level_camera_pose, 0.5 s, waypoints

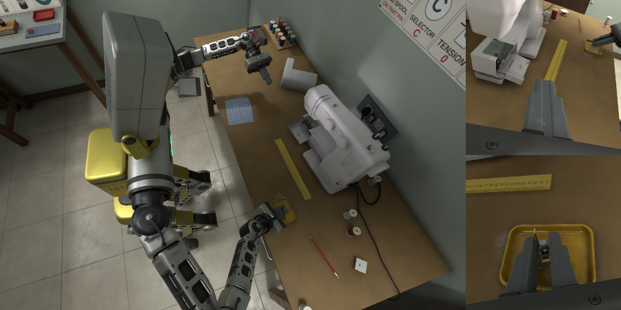R 209 888 206, 68 57 47, 57 0 -82, 14. L 164 719 727, 48 34 -81, -86 0 -51, 0. Base. Camera 923, 1 89 45, 100 -1 0
R552722301568557547557500418014 L541680432548534419414500449000 B500500500

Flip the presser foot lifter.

R553725302568556547557500418026
